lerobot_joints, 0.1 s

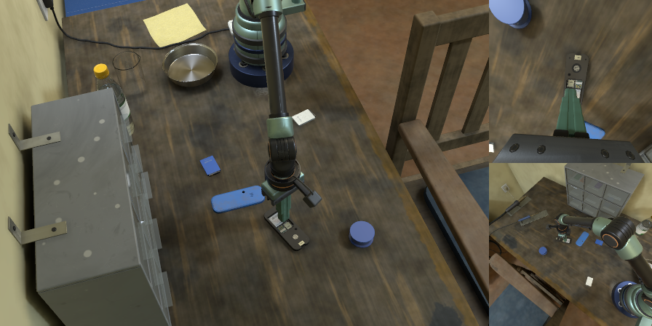R joints 10 52 78 51 148, 496 -87 28, -1 0 -100, 38 -92 -1, 0. Camera 1117 -263 1067, -60 10 -79, 25 97 -7
{"j1.pos": 10.0, "j2.pos": 52.1, "j3.pos": 77.5, "j4.pos": 50.9, "j5.pos": 147.6, "grip.pos": 0}

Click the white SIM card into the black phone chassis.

{"j1.pos": 8.5, "j2.pos": 54.8, "j3.pos": 72.7, "j4.pos": 55.7, "j5.pos": 149.1, "grip.pos": 16}
